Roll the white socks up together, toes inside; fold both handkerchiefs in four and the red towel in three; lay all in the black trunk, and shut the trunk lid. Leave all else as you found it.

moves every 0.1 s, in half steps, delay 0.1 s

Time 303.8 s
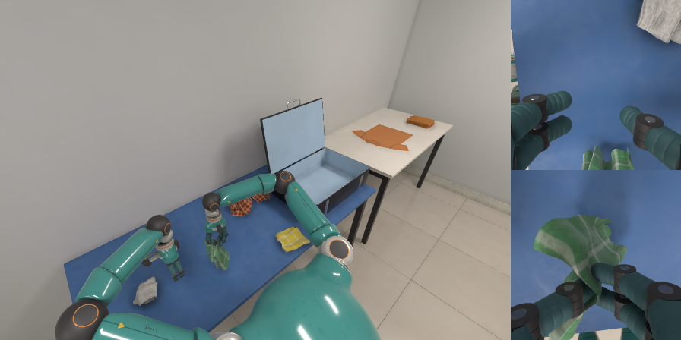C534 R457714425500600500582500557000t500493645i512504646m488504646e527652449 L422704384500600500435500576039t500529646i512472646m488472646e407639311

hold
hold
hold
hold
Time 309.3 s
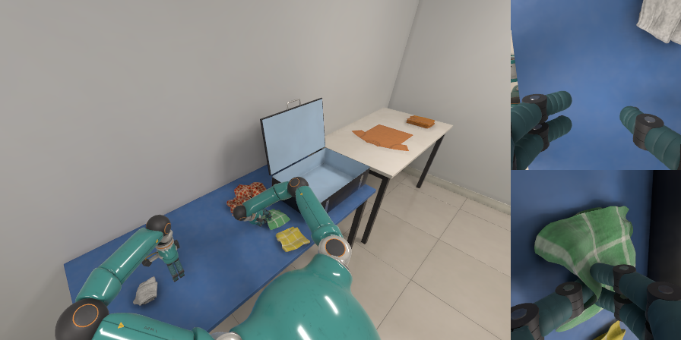C534 R512747486557567548551426543000t500492645i512503646m488504646e543670461 L422704384500600500435500576039t500529646i512472646m488472646e407639311

R493508492
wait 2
Ri500476486m500476486
Rt500523486i500484491m500484491
Rt500505496i500500498m500500498
Rt500491500i500512501m500512501
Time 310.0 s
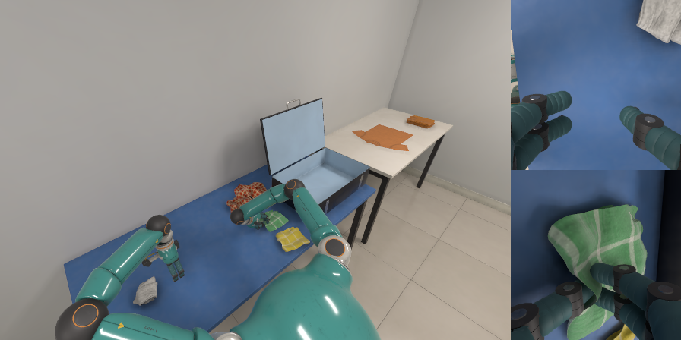C534 R511748485557567548551426543000t500492645i512503646m488504646e542671460 L422704384500600500435500576039t500529646i512472646m488472646e407639311

Rt500489500i500514501m500513501
Rt500488501i500513501m500513501
Rt500495501i500506501m500506501
Ri500501500m500501500
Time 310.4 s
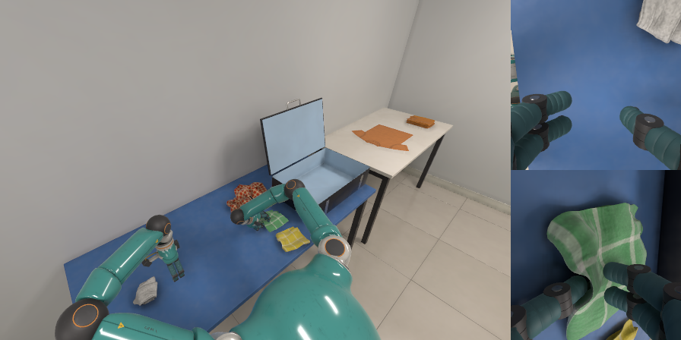C534 R511748485557567548551426543016t500483645i512516646m488516646e542671460 L422704384500600500435500576039t500529646i512472646m488472646e407639311

R498500499499500502500t500497500i500503500m500503500
R487494491491500509500t500497500i500503500
R478488482485500517500t500496500i500504500m500504500
R478476482481500524500t500494500i500506500m500506500
